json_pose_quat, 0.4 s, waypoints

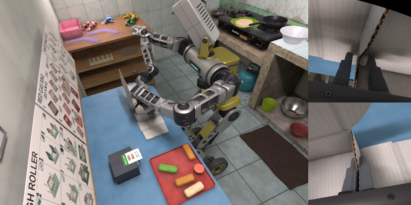R 458 -179 34, 75 0 -67, 0 -100 0, 2. L 396 44 29, -33 0 -94, 1 -100 0, 25. Base. Camera 598 783 832, -20 -70 -68, -93 36 -9
{"right": {"position": [0.458, -0.179, 0.034], "rotation": [0.000, -0.913, 0.001, -0.409], "gripper": 0.002}, "left": {"position": [0.396, 0.044, 0.029], "rotation": [0.001, 0.986, 0.002, -0.167], "gripper": 0.025}, "base": [0.000, 0.000, 0.000]}

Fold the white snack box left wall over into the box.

{"right": {"position": [0.458, -0.180, 0.030], "rotation": [-0.001, -0.910, -0.001, -0.414], "gripper": 0.000}, "left": {"position": [0.394, 0.051, 0.083], "rotation": [-0.001, 0.986, 0.003, -0.164], "gripper": 0.028}}
